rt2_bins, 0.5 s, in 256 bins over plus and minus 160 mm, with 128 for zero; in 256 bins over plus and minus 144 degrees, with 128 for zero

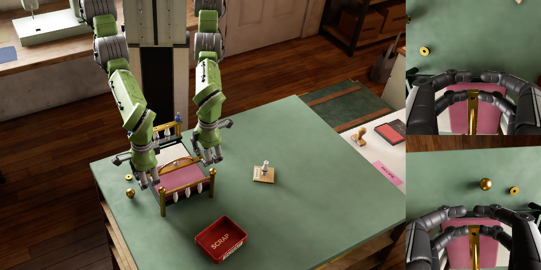R 609 -12 92, -1 0 -100, -91 -42 1, 8, tips 18 -17 128, 18 8 127, -18 15 130, -18 -14 130. L 516 182 92, -1 0 -100, 90 43 0, 8, tips 18 17 129, 18 -7 127, -18 -15 130, -18 15 130. Base. Camera 1485 97 1117, -72 5 -69, 4 100 3

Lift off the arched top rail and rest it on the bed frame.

0 128 129 110 128 128 128 238 128 128 128 128 128 128 128 128 128 128 128 128 129 128 110 128 128 128 239 128 128 128 128 128 128 128 128 128 128 128 128 128 128 128
